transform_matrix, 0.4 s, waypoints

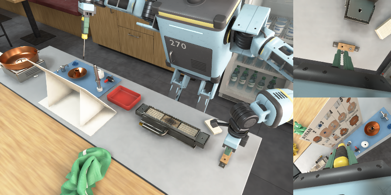R 394 -407 380, 33 1 -95, -46 -87 -17, 29. L 424 373 73, 0 0 -100, -100 1 0, 10. Base. Camera 1006 387 802, -60 -43 -67, -57 82 -1
right matrix: 0.828 -0.457 0.325 0.394 -0.486 -0.874 0.009 -0.407 0.280 -0.165 -0.946 0.380; gripper: 0.029
left matrix: -0.012 -1.000 -0.002 0.424 -1.000 0.012 -0.002 0.373 0.002 0.002 -1.000 0.073; gripper: 0.010
base: 0.000 0.000 0.000

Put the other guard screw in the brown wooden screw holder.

right matrix: 0.828 -0.457 0.325 0.394 -0.486 -0.874 0.009 -0.408 0.280 -0.165 -0.946 0.381; gripper: 0.000
left matrix: -0.003 -1.000 -0.003 0.424 -1.000 0.003 -0.001 0.379 0.001 0.003 -1.000 0.059; gripper: 0.000
